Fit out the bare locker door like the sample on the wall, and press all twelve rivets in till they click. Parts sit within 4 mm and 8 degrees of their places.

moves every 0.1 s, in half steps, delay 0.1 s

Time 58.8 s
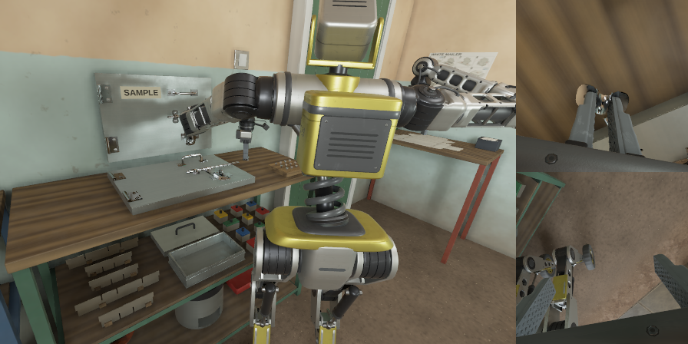C522 R636544479500600500600500502110e676514425 L489592528500600501503501400015e448544471

L435486456498434499500
L438486458498438499500
L445490463500444500500
L456504471500456500500
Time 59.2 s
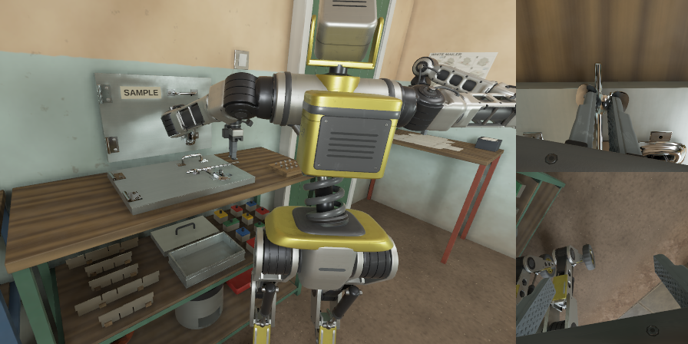C522 R636544479500600500600500502110e676514425 L476589519500600500548500412015e437544460

L471516481498470499500
L487512491
L496504498499496502500
hold
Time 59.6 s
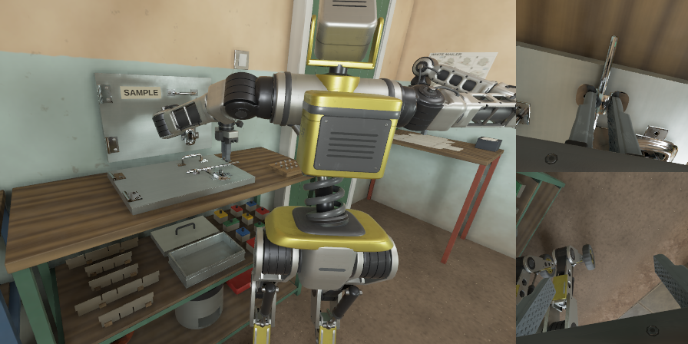C522 R636544479500600500600500502110e676514425 L470591515501600500563499423015e433543454

hold
L487512494
L479524487501500498500
L485528490
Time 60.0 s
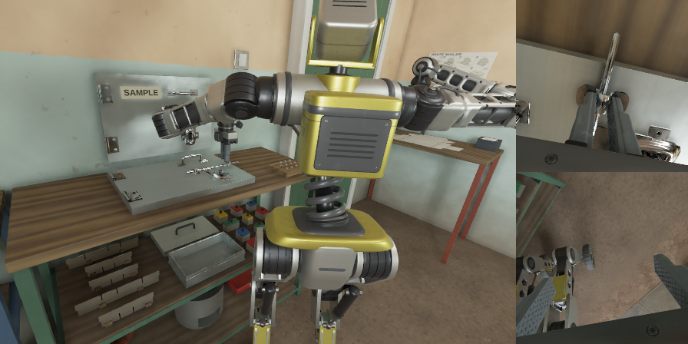C522 R636544479500600500600500502110e676514425 L469593514500600500564500423015e432543454

L495524497
L500518500
L500510500
L500504500
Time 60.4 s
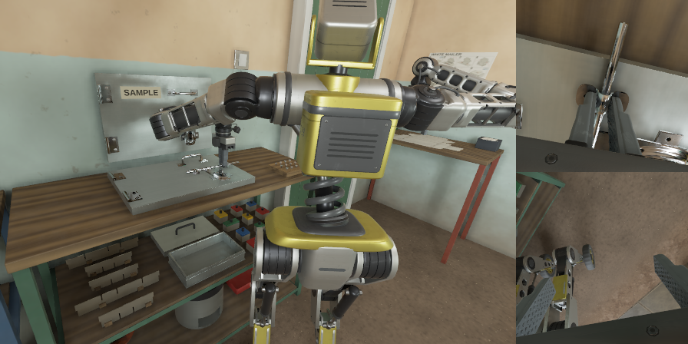C522 R636544479500600500600500502110e676514425 L468598514501600500563500423015e431544451

hold
L500502500
hold
L500502500500500500511
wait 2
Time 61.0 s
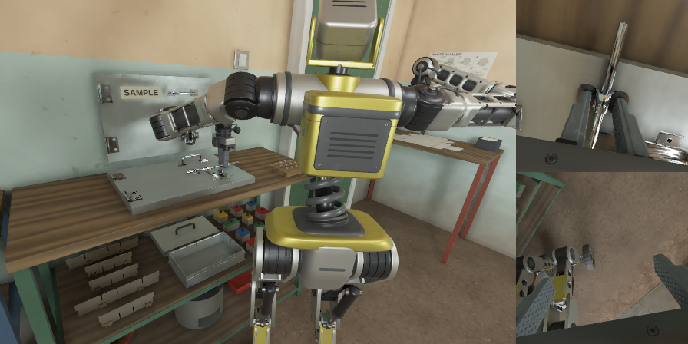C522 R636544479500600500600500502110e676514425 L468598514500600500563500423026e431545451

hold
L502496501
L509480500
L526464502
L563466503
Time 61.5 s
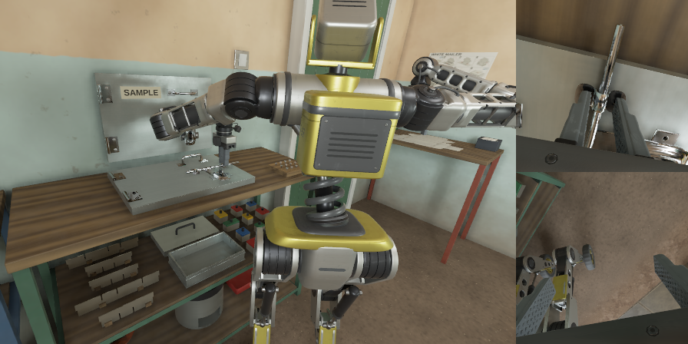C522 R636544479500600500600500502110e676514425 L469595514500600500564500423026e431544452

L598480505500500500492
L618490506
L623494506
L625496505e574516562
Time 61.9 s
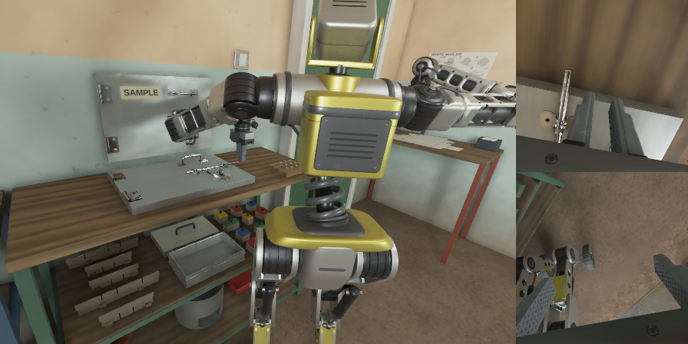C522 R636544479500600500600500502110e676514425 L490591515500600500564500423018e440547461

L625498505e579508560
L624496507e579494560
L623498506e587492555
L620500507e591498546
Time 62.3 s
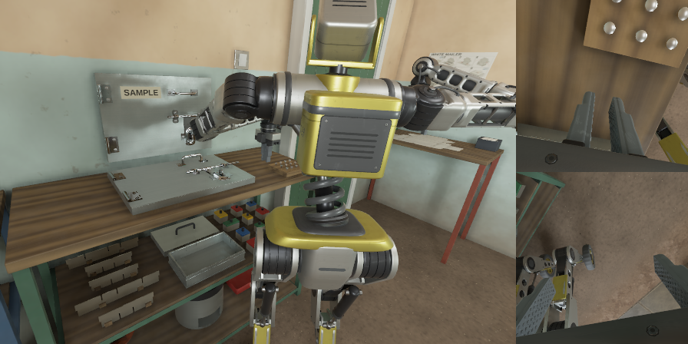C522 R636544479500600500600500502110e676514425 L516590516500600500564500423018e456549474

L612504505
L580516502
L546526503
L518522500
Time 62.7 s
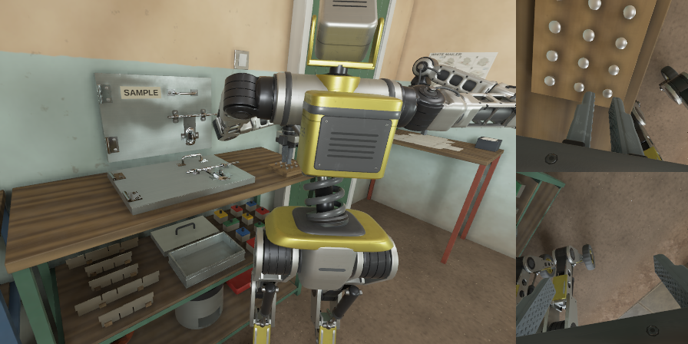C522 R636544479500600500600500502110e676514425 L537593516500600500564500423018e474549481

hold
L500500500
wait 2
L499510502
L501518503
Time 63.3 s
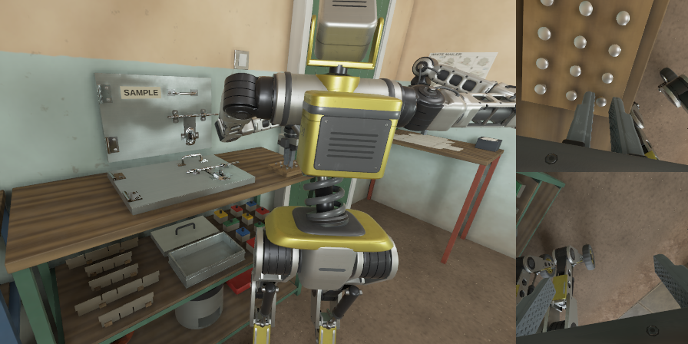C522 R636544479500600500600500502110e676514425 L538595516500600500564500423018e476551481

L499516502
L500508500
hold
L500502500500498500482
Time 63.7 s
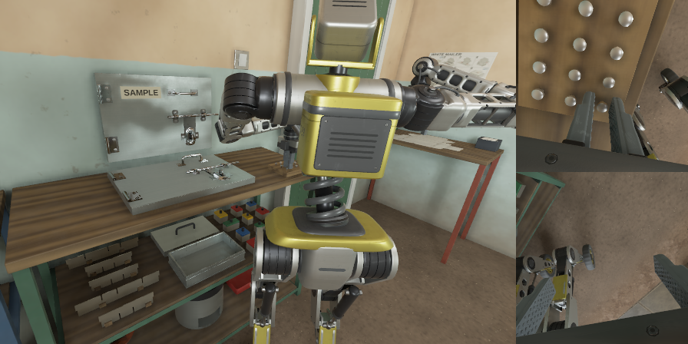C522 R636544479500600500600500502110e676514425 L538597517500600500563500423018e476552480

hold
hold
hold
L500496500
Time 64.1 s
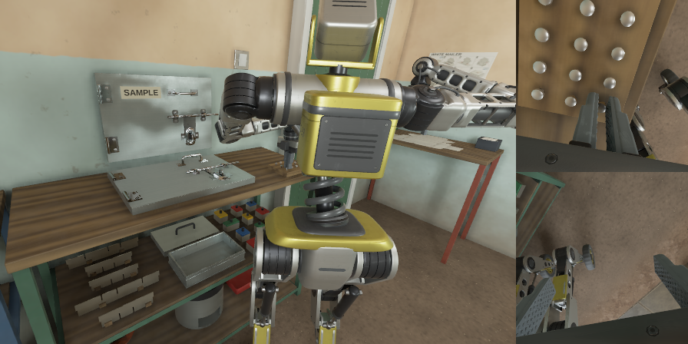C522 R636544479500600500600500502110e676514425 L538598517500600500564500423010e476552480

L498476499
L491454496
L460444482e453468503
L424448469e413452494
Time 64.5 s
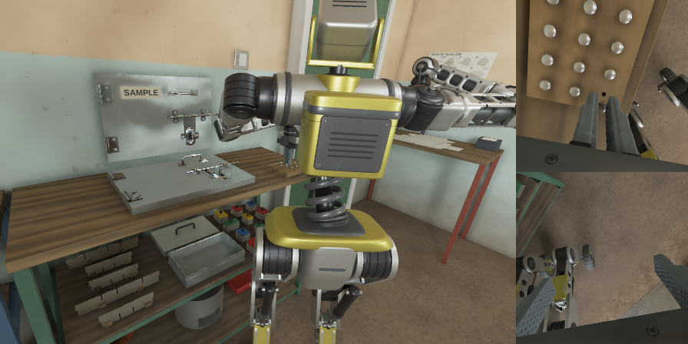C522 R636544479500600500600500502110e676514425 L537591516501600501564500423010e475550481

L398468458e389456476
L388488451e388474455
L385500449
L385506449
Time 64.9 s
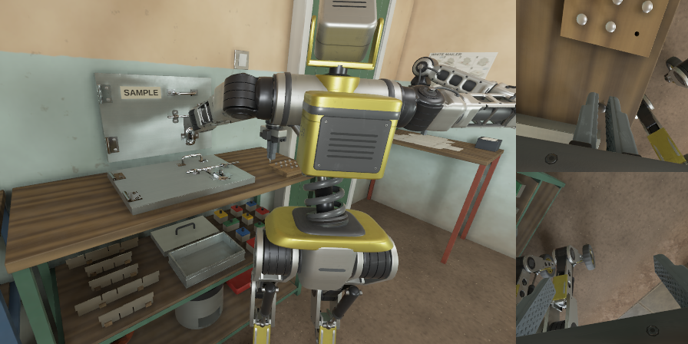C522 R636544479500600500600500502110e676514425 L515585507501600501564500423010e454542476

L384508451
L386508451
L390508451
L399512456
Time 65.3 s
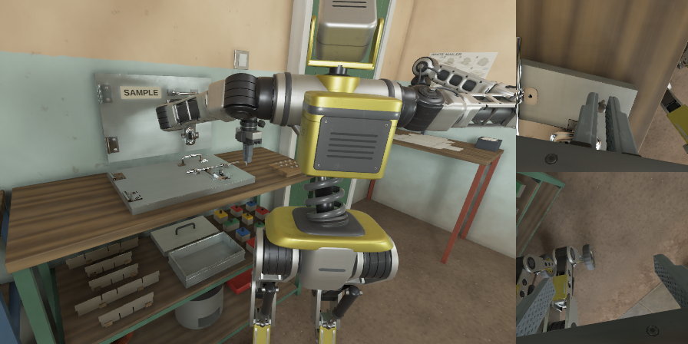C522 R636544479500600500600500502110e676514425 L491587497501600501564500423010e433539458

L427522468
L455528482
L481520493
L495508497
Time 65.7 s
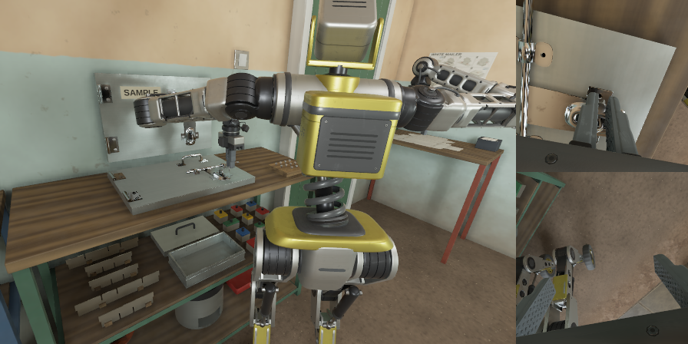C522 R636544479500600500600500502110e676514425 L477591491500600500564500423010e423534443

hold
hold
L501502503508500506500
L501504503517500515500
L500506500520500519500
